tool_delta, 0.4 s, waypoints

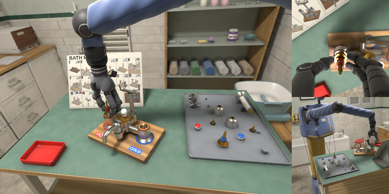R -193 436 596, -1 100 0, 81 1 -59, 34, tips 0 -29 177, 15 28 178, -15 27 178. Base. Camera 552, -3 54 84, 100 6 0

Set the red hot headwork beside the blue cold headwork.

R500500500500500500472t500506498i500495499m500495499 B500500500
